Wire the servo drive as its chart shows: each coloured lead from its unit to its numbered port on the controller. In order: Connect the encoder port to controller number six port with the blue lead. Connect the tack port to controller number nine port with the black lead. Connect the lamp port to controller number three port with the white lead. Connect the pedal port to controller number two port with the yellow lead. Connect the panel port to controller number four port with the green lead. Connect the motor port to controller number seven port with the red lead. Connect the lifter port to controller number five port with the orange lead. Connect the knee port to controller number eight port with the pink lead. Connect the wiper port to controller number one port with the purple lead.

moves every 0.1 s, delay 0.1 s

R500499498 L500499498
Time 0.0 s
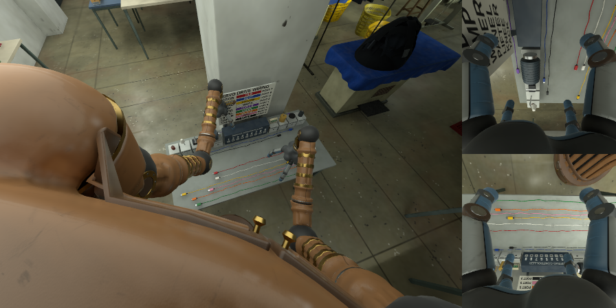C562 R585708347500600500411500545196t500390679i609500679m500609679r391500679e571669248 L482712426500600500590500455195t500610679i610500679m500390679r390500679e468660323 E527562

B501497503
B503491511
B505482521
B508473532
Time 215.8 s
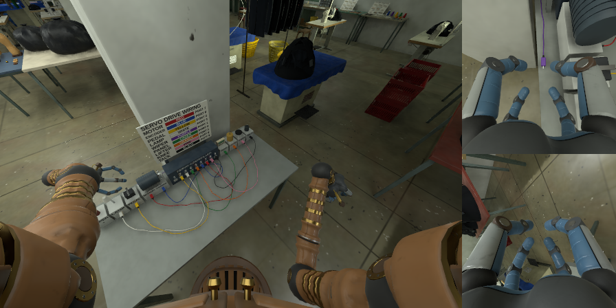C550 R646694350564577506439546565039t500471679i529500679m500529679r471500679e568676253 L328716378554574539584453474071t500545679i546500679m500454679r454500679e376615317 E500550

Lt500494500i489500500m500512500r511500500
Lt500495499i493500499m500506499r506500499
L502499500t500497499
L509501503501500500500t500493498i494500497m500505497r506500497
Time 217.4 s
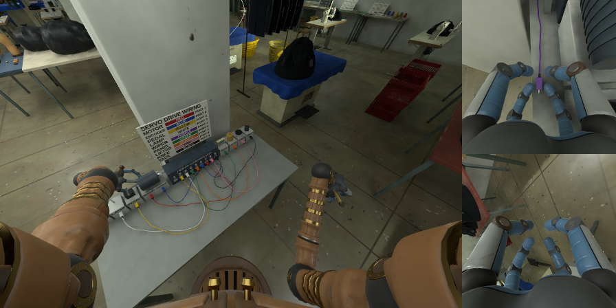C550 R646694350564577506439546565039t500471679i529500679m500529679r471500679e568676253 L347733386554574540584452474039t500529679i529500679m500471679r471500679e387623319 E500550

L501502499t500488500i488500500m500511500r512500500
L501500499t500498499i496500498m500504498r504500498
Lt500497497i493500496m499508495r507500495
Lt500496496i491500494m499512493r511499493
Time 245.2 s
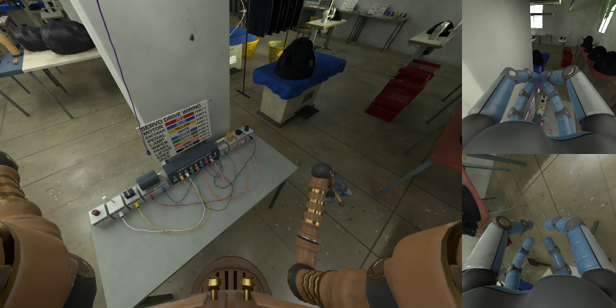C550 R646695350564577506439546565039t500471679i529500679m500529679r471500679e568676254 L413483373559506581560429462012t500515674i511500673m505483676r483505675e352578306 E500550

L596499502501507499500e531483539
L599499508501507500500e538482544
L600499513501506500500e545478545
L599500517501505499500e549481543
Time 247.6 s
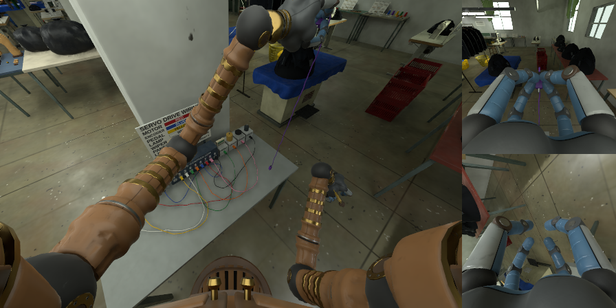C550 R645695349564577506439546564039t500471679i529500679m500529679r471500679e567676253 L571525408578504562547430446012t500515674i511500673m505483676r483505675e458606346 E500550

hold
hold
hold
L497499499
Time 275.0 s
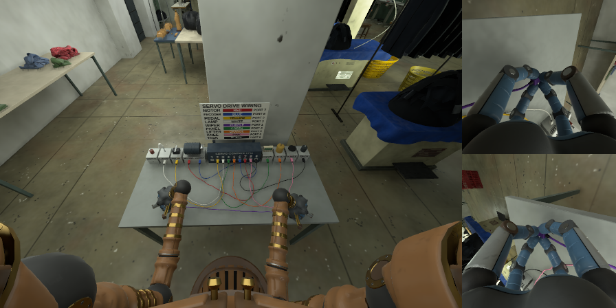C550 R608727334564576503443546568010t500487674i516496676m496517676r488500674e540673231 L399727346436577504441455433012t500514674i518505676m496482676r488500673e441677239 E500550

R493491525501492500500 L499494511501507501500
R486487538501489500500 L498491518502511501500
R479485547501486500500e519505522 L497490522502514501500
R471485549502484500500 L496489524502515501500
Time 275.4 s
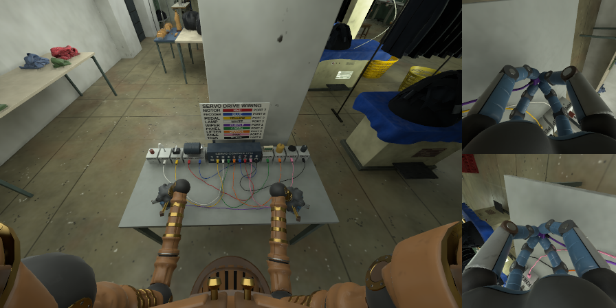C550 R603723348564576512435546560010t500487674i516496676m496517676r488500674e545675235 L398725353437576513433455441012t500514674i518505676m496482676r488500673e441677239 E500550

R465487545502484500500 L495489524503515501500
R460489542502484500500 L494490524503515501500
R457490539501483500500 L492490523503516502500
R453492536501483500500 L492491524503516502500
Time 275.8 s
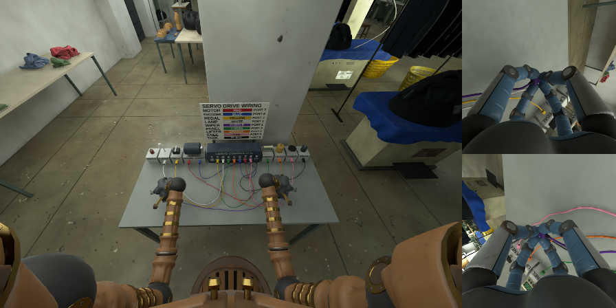C550 R587718368560575528422545544010t500487674i516496676m496516676r488500674e554676244 L396720365440575530422455456012t500514674i518505676m496482676r488500673e441677240 E500550

R451494533502484501500 L491492524503515501500
R449496530502484501500 L489493524503515501500
R448496529502483501500 L488493523503516501500
R446498526502483501500 L487494522503516501500
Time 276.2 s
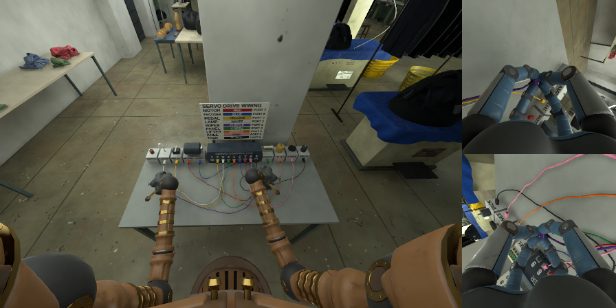C550 R564715384551574543414545524010t500487674i516496676m496516676r488500674e561676254 L391717376448572545415455474012t500514674i518505676m496482676r488500673e441677241 E500550

R445499524501483501500 L486495522503516501500
R444500522501483501500r503500498e512495529 L485496522503515501500
R444501521502483501500 L484497522503515501500
R444502519502483501500 L483498521503516501500
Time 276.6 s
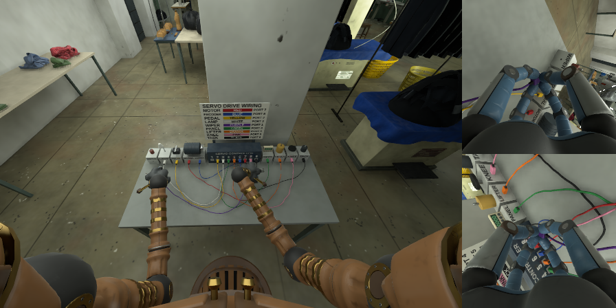C550 R540715395540573555411546503010t500487674i516496676m496516676r488500673e566674266 L385715387459570558412454493011t500514674i517505676m496482676r488500673e440677245 E500550

R443502517501483501500 L482499520503516501500
R443503516501483501500 L481502519503515501500
R442504515501483501500 L480503519503515501500
R442505514501483501500 L478504518502516501500
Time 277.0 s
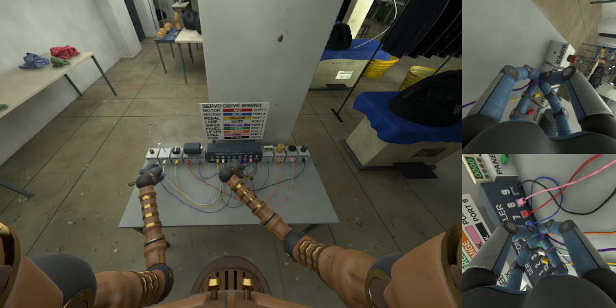C550 R517716402527572564413546484010t500487674i516496676m496516676r488500673e567671280 L378716396471567568413452510011t500514674i517505676m496482676r488500673e440676252 E500550

R444505512501484501500 L478505516502515501500
R450505509501485501500e493488527 L481506513503513501500
R455505507501486502500e493488523 L484506510502512500500
R463505506501489502500e492490519 L487504508502510500500e488494521
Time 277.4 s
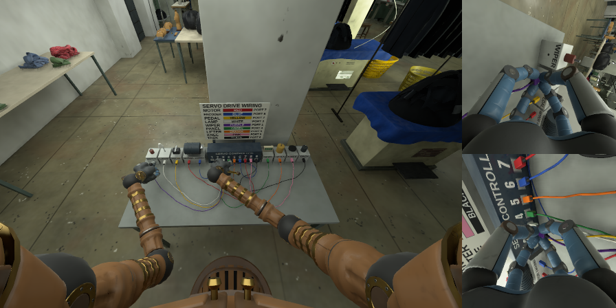C550 R489719409510571570420548463010t500487674i516496676m496516676r489500673e564665293 L368719404487565575418450529011t500514674i517505676m496482676r488500673e437675263 E500550

R477503503501493501500 L491499507502506501500e486496511
R489501500500496501500 L495497504501503501500e486498503
R494500499500497501500 L498497502501502500500e486498500
R494501500500497501500 L498500500501502500500e486499499
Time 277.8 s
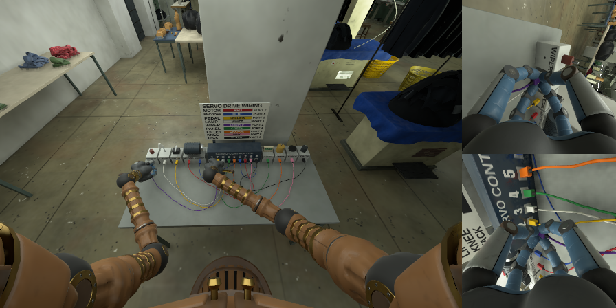C550 R480721410503570571423547457010t500487674i516496676m496516676r489500673e561662298 L365720407493563577422449535011t500514674i517505676m496482676r488500673e432673268 E500550

R493501500500497501500 L498503498500502500500e486499498
R493500500 L498504498500502500500e486499497
R493500500500498500500 L499500501501502500500e485498498
R493500500500498500500 L499497505501502500500e483497500
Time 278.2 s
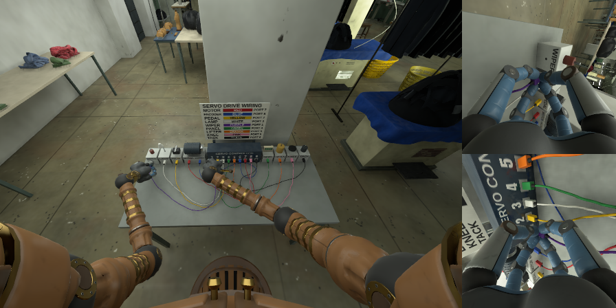C550 R476721411501570571425547454010t500487674i516496676m496516676r489500673e560661300 L364721408496563578423449537011t500514674i517505676m496482676r488500673e426673266 E500550

R494500500500498500500 L499496505501502500500e482496501
R494501500501498500500 L498498502501502500500e482496499
R493501500501497501500 L497502499500502500500e482496497
R493500500 L497505495499502500500e481497495
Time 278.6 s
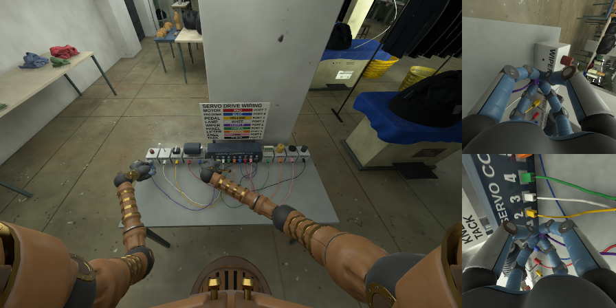C550 R472722411498570571426548452010t500487674i516496676m496516676r489500673e559660301 L363721410498562578424448539011t500514674i517505676m496482676r488500673e420672265 E500550

R491500500500497500500 L497504497500503500500e477495495
R486502500500495500500 L495504500501505500500e469491495
R488502501 L495505499e472491497
R495500500 Le486495499
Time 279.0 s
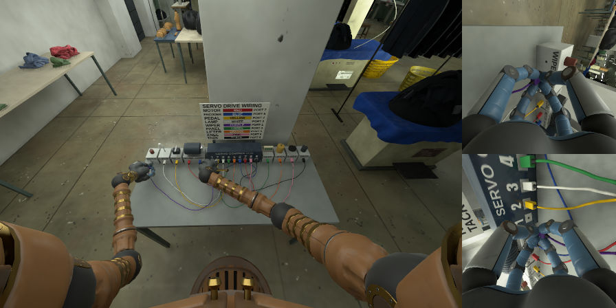C550 R467723412495570571429547448010t500487674i516496676m496516676r489500673e557659303 L361724409501562578426448543011t500514674i517505676m496483676r488500673e410670262 E500550

R500499499500499500500 L501498499500501500500
hold
hold
hold
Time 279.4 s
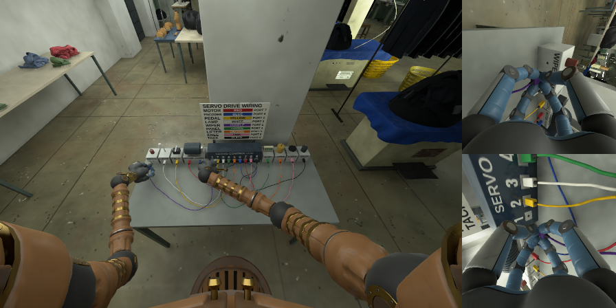C550 R466724412494570571430548447010t500487674i516496676m496516676r489500673e557658304 L360724409502562578426448543011t500514674i517505676m496483676r488500673e407669261 E500550

hold
R501499498 L501498499
L502498499
hold
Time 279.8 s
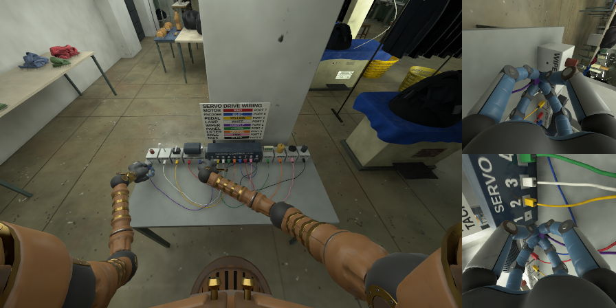C550 R466724412494570571430548447010t500487674i516496676m496516676r489500673e557659304 L360724409502562578426448543011t500514674i517505676m496483676r488500673e407669261 E500550

hold
hold
hold
hold
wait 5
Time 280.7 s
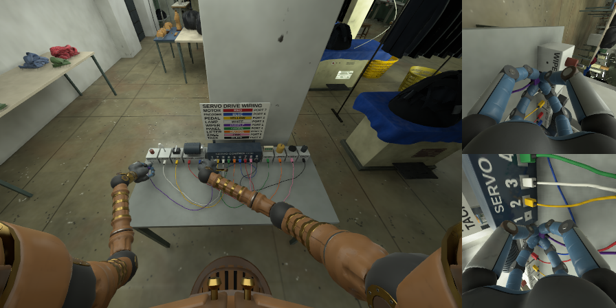C550 R467724412494570571430548447010t500487674i516496676m496516676r489500673e557659304 L361724409502562578426448543011t500514674i517505676m496483676r488500673e407669261 E500550

hold
hold
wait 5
R506505508 L497504508
R510511518 L493510517500500501500
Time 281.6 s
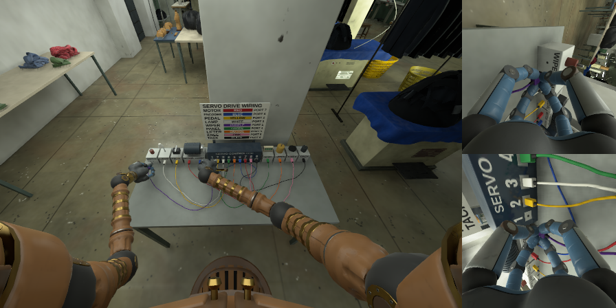C550 R467724412494570571430548447010t500487674i516496676m496516676r489500673e557659304 L361724409502562578426448543011t500514674i517505676m496483676r488500673e407669261 E500550

R508510520500500501500 L494510519
R503506517 L498506516
R501503512 L500502512
R501500508 L501499508
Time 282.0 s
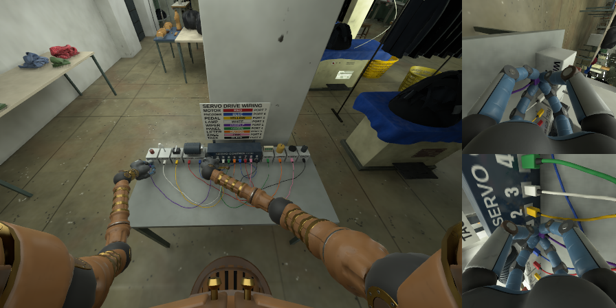C550 R469728420494570571429547447010t500487674i516496676m496516676r489500673e555656308 L358729417502562578427448544011t500514674i517505676m496483676r488500673e400664268 E500550

R502498505 L501498504
R501498502 L501498503
R501499502t500502499i490504495m504490495r504500498 L501498503
R501499502 L501499502
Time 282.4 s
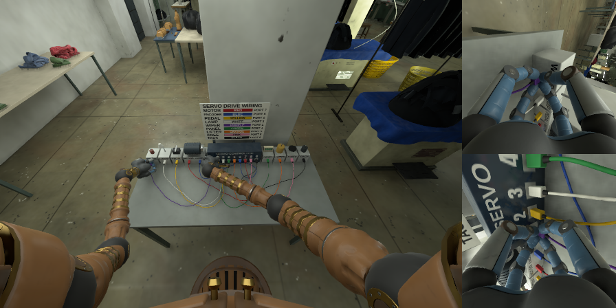C550 R469729423494570571429547448010t500487674i516496676m496516676r489500673e554654310 L358729420502562578427448544011t500514674i517505676m496483676r488500673e399663271 E500550

R501499502 L501499501
R501499502 L501498501
L501498501
hold
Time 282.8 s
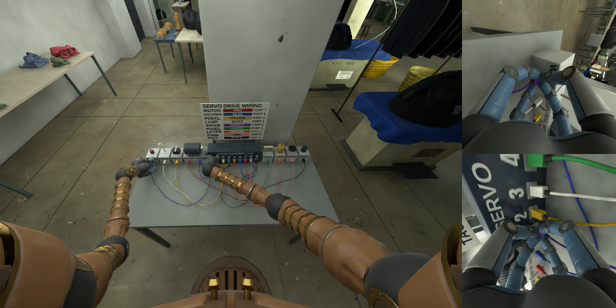C550 R469729424494570571429547447009t500487674i516496676m496516676r489500673e553653311 L358729421502562578427448543011t500514674i517505676m496482676r488500673e398662272 E500550

hold
hold
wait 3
Rt500507496i483504490m504483490r511500493 Lt500494497i483495490m504516490r510500494e492496502
Rt500510495i479504487m504479487r515500491 Lt500492495i479495487m504520488r513500491e486494500
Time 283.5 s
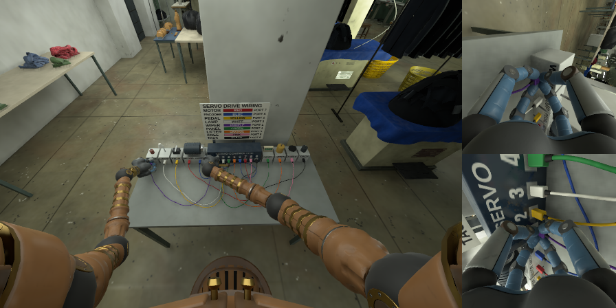C550 R469729424494570571429547447009t500487674i516496676m496516676r489500673e553653311 L358729422502562578427448544011t500514674i517505676m496482676r488500673e398662273 E500550

Rt500510494i478504486r515500490 Lm504520488r514500491e483492499
Le482491500
Rt500508495i479505487 Le482490500
L500499500e481489501
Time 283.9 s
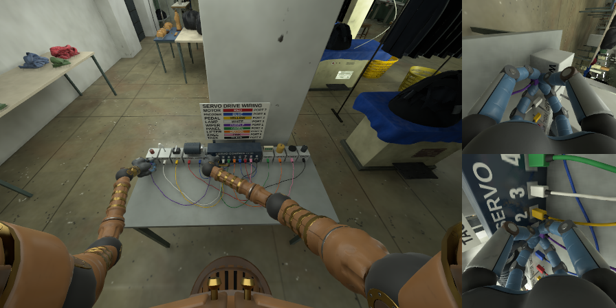C550 R469728424493570571429547447006t500490674i515495676m496515675r489500673e553653311 L358728422502562578427448543007t500511672i516506676m496484675r489499672e392660271 E500550

Lr513501492e480488502
Le480487502
Li480493487e481486503
Le481485504
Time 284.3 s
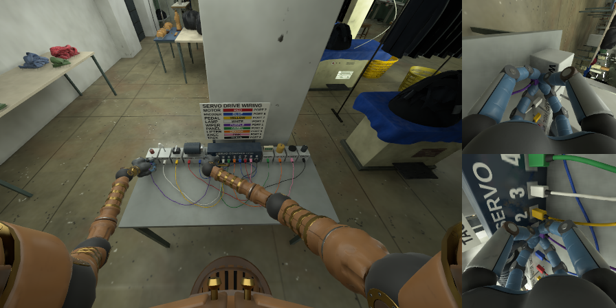C550 R469728424493570571429547447006t500490674i515495676m496515675r489500673e553653311 L358728422502562578427447543007t500511672i516506675m496484675r489499672e384656270 E500550

Le480484504
Le481483505
Le482483506
Le482482507
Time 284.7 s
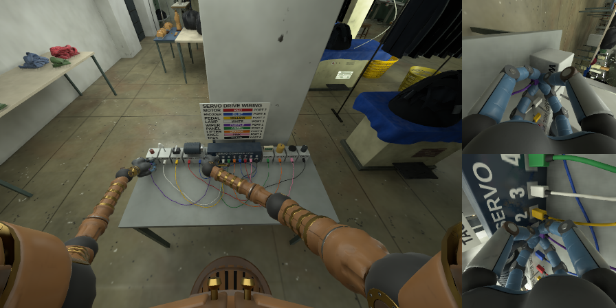C550 R469728424493570571429547447006t500490674i515495676m496515675r489500673e553653311 L358728422502562578427448543007t500511672i516506675m496484675r489499672e377650270 E500550

Le483482508
Li480492488r513502492e484482509
Le485481510
Lr514502491e486481511
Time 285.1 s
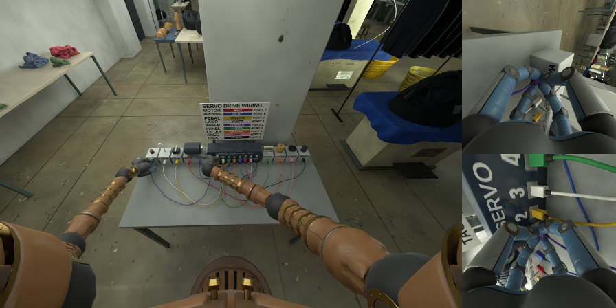C550 R469728425493570571429547447006t500490674i515495676m496515675r489500673e553653311 L358728422502562578427447543007t500511672i516506675m496484675r489499673e370643271 E500550

Le487482511
Li480492487e488483512
R502500500502501500500 L500500499501500500500e491485511
R501501501507501501500 L500501500507499499500r514503491e497494507
